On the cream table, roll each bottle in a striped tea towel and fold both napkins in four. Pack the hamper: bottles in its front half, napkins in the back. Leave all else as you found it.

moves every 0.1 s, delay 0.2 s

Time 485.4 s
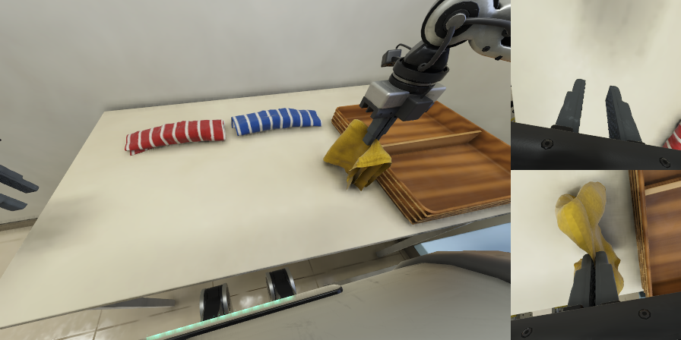C552 R559569327501600500597499526002e617519285 L395569278509600502474500597025e373525208 E483552

hold
hold
hold
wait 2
R498501499
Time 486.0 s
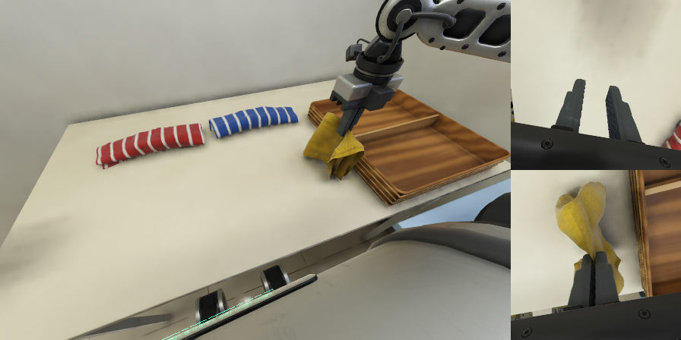C552 R554569331501600500595499531002e614519292 L393569272508600503469500595025e374525201 E480552

R497503499501500499500
R495505498501500497500
R493507497501500496500e492490508
R490509497501500495500
R488509497502500495500
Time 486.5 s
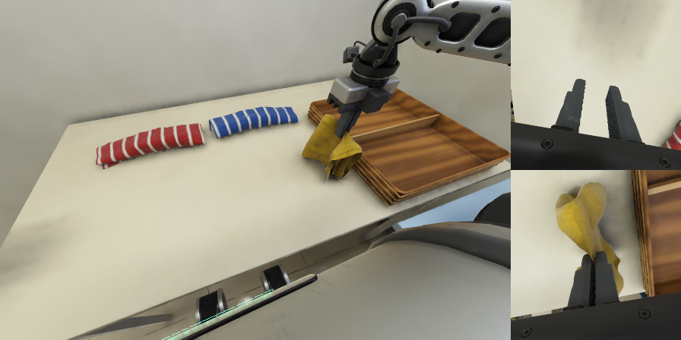C552 R552570330504600501595496531002e612517294 L393569272508600503469500595025e374525201 E480552

R487509496502500495500
R487507495502500495500
R486506495502500495500e484496516
R485505495502500495500
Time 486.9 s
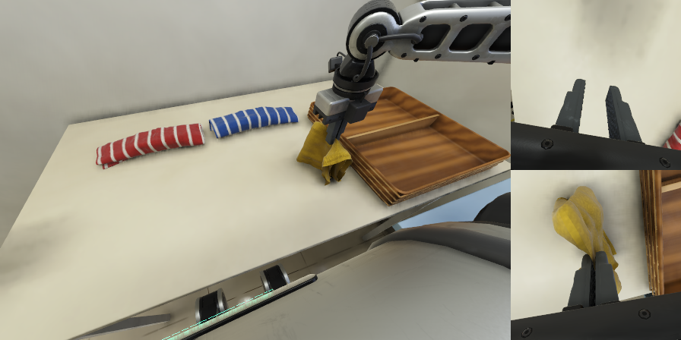C552 R547574328512599504594488531002e606512300 L393569272508600503469500595025e374525201 E480552

R485506495502500495500
R486505495502499495500
R486505495501500494500
R486506496502500494500
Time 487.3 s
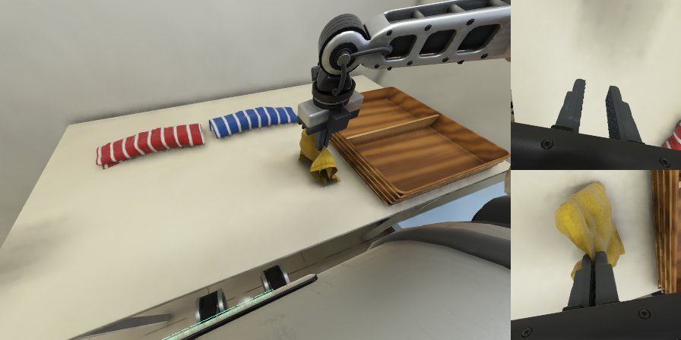C552 R540577326519598507593479531002e598510307 L393569272508600503469500595025e374525201 E480552

R486507496502500494500
R487508495502500494500
R488508496502500494500
R488509496502500493500
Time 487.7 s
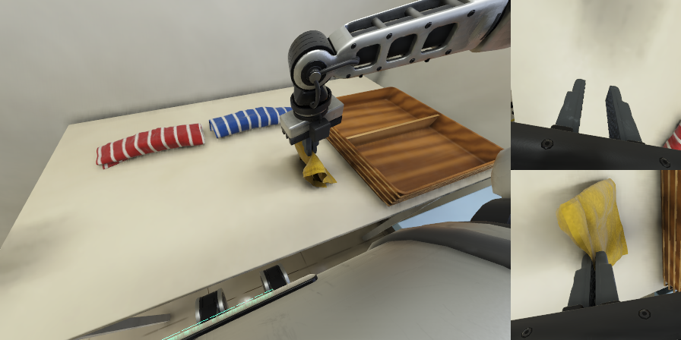C552 R534580324529595509591470530002e586507314 L393569272508600503469500595025e374525201 E480552

R488509496502500493500
R488509496503500493500
R488509496503500493500
R488509496502500493500
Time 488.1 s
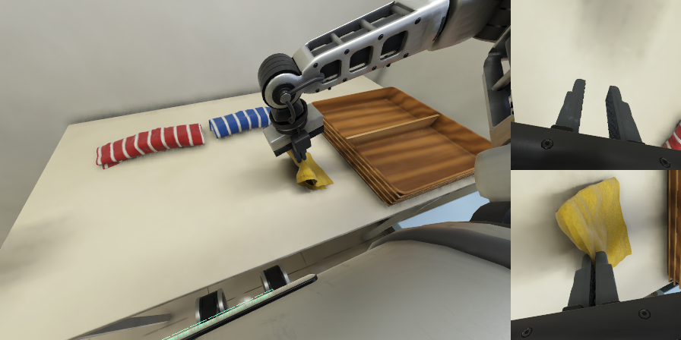C552 R529584322539591512587460529002e573506319 L393569272508600503469500595025e374525201 E480552

R488509496502500493500
R488509496502500493500
R488510496502500493500
R489510496503500493500
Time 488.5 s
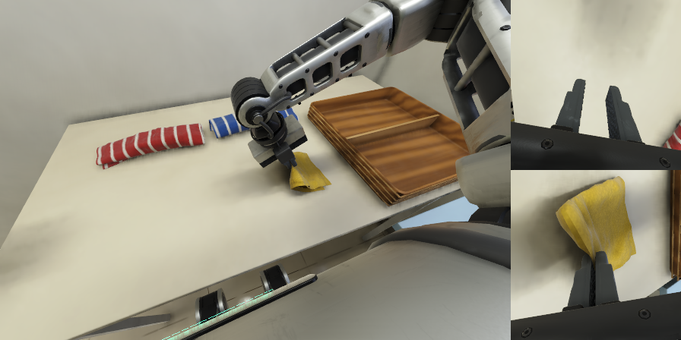C552 R523588320548586516582449527002e558508323 L393569272508600503469500595025e374525201 E480552

R489510496503500493500
R489510497502500493500e470507500
R489510496502500493500e469506498
R489510496503499493500e471509498
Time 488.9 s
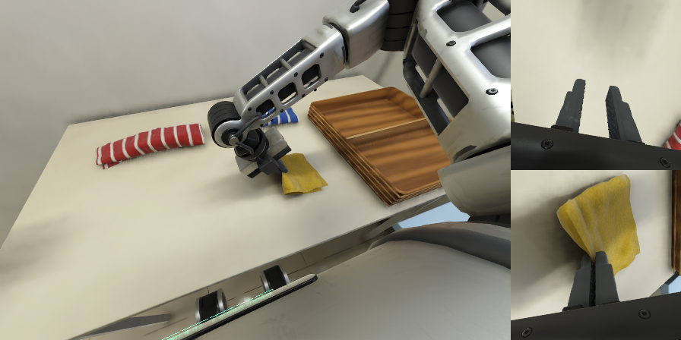C552 R518592319558580519576439525002e545512323 L393569272508600503469500595025e374525201 E480552

R490509497502500494500e475508497
R492507498501500495500e477503495
R494505498501500496500e483503496
R496503498
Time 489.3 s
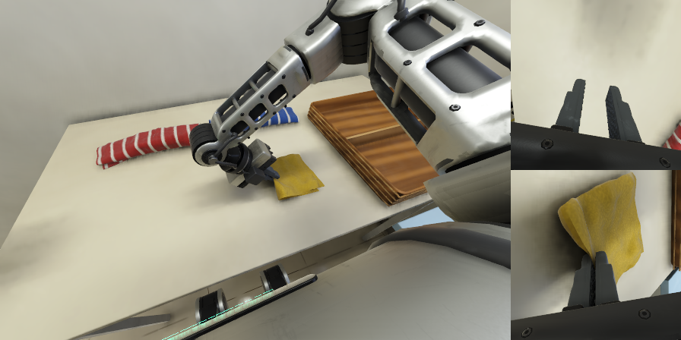C552 R514596317565573521569431523002e533514322 L393569272508600503469500595025e374525201 E480552

R498502499501500499500 L500500500
hold
hold
hold
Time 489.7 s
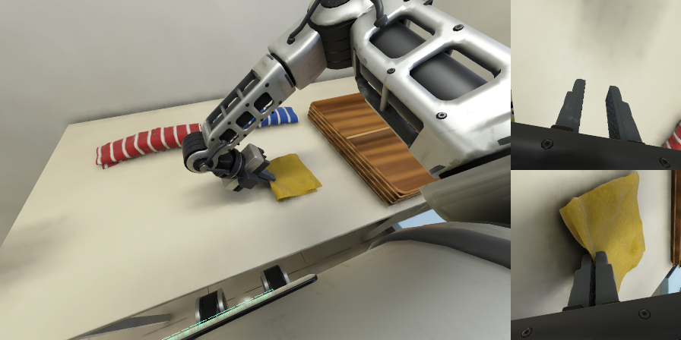C552 R512598317568570522567429522002e530515321 L393569272508600503469500595025e374525201 E480552

R500500500500500500510
R500500500500500500507
hold
R500500500500500500504
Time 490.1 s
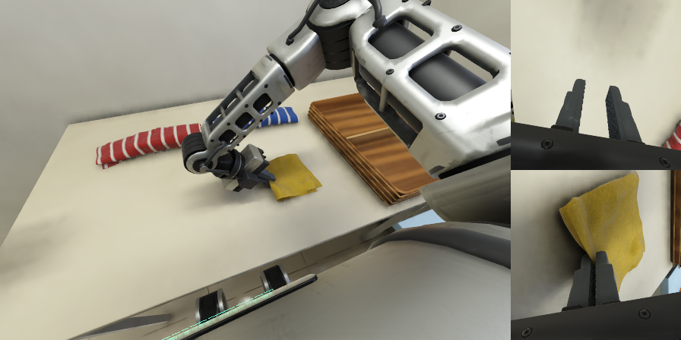C552 R512598317568570523567429522012e530515321 L393569272508600503469500595025e374525201 E480552

hold
hold
hold
hold
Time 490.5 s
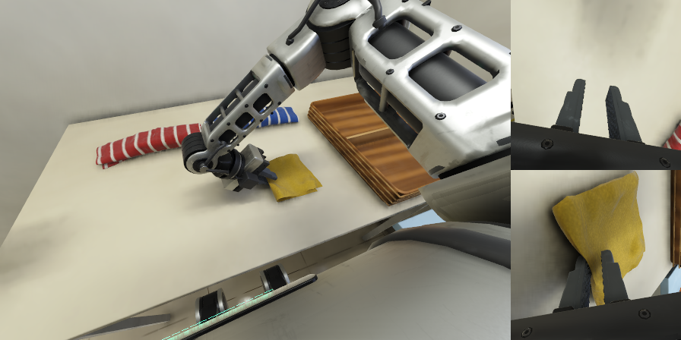C552 R512598317568570523567429522014e530515321 L393569272508600503469500595025e374525201 E480552

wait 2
R497499499
R494499498
R490498497
R487496496
R486492495499500503500
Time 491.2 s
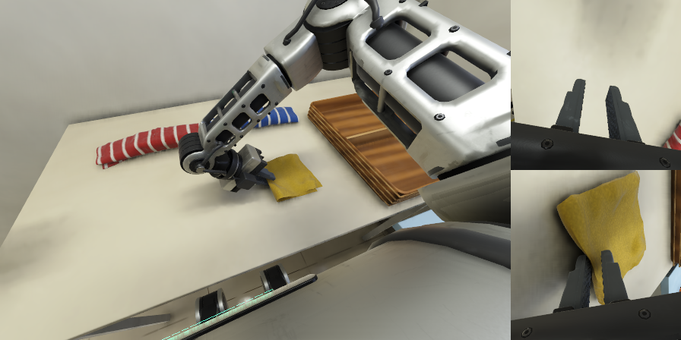C552 R510597316568570522567429522014e528516321 L393569272508600503469500595025e374525201 E480552

R486487495498500506503
R490483497497500508500
R493481498496500510500
R495479498496500511500
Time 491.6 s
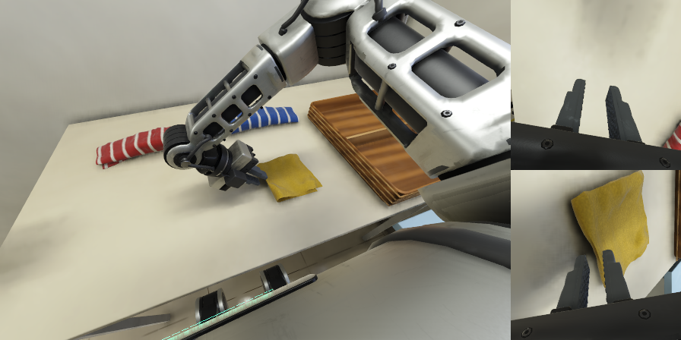C552 R504592314562576521572435524017e529512320 L393569272508600503469500595025e374525201 E480552

R496479498496499510504
R497481499496497510500
R497483500495494510500
R499486501494492510500
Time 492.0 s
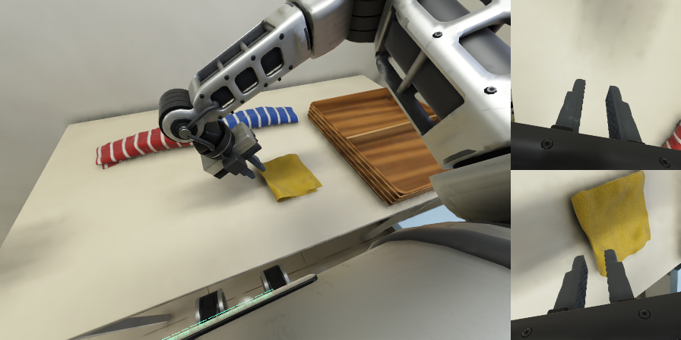C552 R502583313548586517581449529021e539506321 L393569272508600503469500595025e374525201 E480552

R500488501494491509503
R501489501494491508500
R501489501494490508500
R501489500494490509500
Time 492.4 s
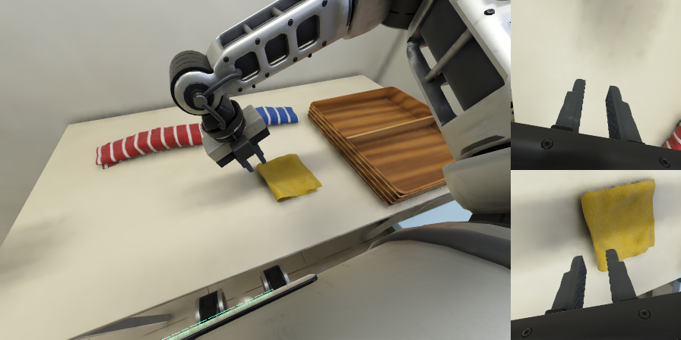C552 R502577314534593514582464544024e550504321 L393569272508600503469500595025e374525201 E480552

R501488500495490509503
R500488500495490508500
R501488500494491508500
R501489500494491508500
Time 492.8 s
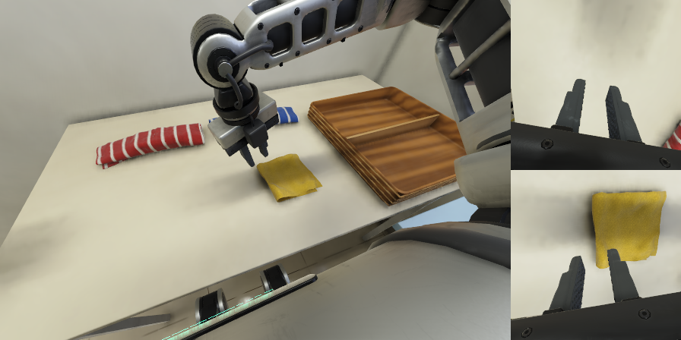C552 R502572314519598510578479559027e561504321 L393569272508600503469500595025e374525201 E480552

R501489500494490508503
R500490500495491507500
R501491500496493506500
R500493500497495505500
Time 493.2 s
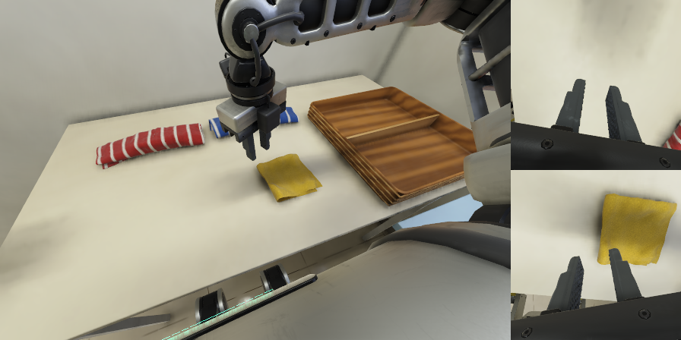C552 R502567314506600504570493571030e571505319 L393569272508600503469500595025e374525201 E480552

R500496500498497503500
hold
R500500500499500500500
hold
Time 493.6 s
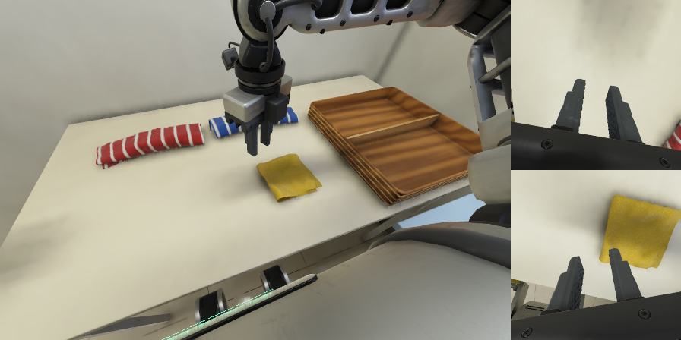C552 R503565314501600501567499575030e574506319 L393569272508600503469500595025e374525201 E480552

hold
B498500500
B493500500
B486500500
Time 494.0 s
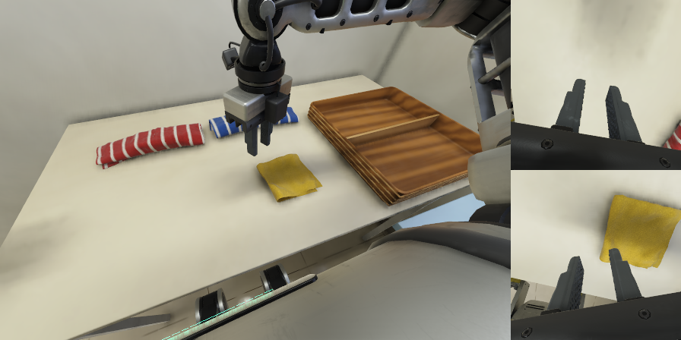C552 R503565314501600500567500575030e574507319 L393569272508600503469500595025e374525201 E480552

B479500500
B472500500
B465500500
B459500499
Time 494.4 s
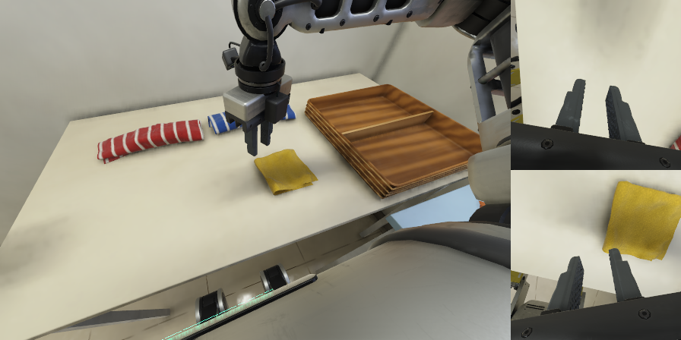C552 R503565314501600500567500575030e574507319 L393569272508600502469500595025e374525201 E480552

B453500499
B448500500
B444500500
B440500499
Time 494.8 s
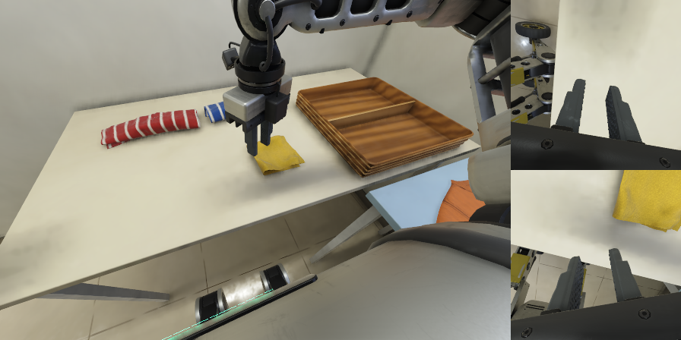C552 R503565314501600500567500575030e574507319 L393569272508600502469500595025e374525201 E480552

B436500499
B433500500
B431500500
B430500499
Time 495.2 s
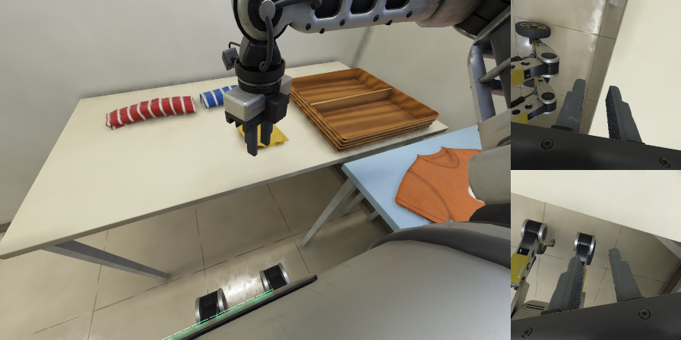C552 R503565314501600500567499575030e574507319 L393569272508600503469500595025e374525201 E480552

B429500499
B429500500
B431500500
B433500499
